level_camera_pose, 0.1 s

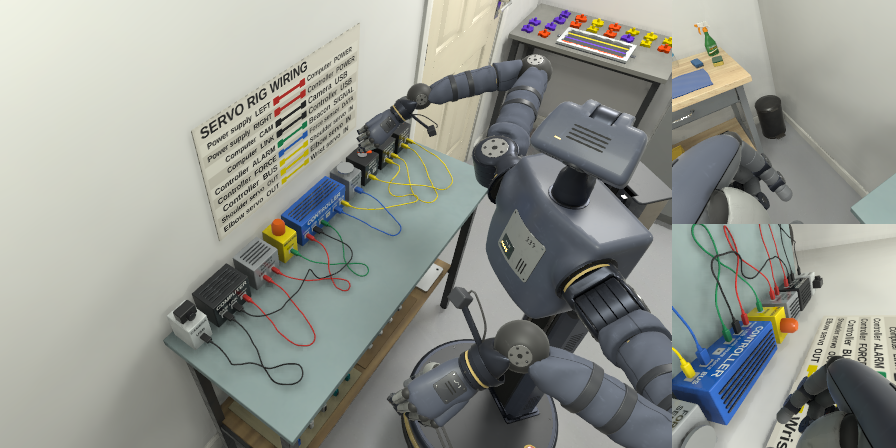R 86 940 1206, -55 74 38, -53 4 -85, 12, tips 15 28 124, 15 66 125, 6 43 74, -10 41 66, -21 39 59. L 111 790 363, -32 88 34, 76 3 65, 9, tips 16 -30 124, 15 -64 125, 6 -43 74, -10 -40 66, -22 -39 59. Base. Camera 1172, 0 73 68, 100 0 0
R522735551445574538447504415012t500500500i500500500m500500500r500500500l500500500 L528697341468588534576503565009t500500500i500500500m500500500r500500500l500500500 B500500500

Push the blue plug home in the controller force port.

done
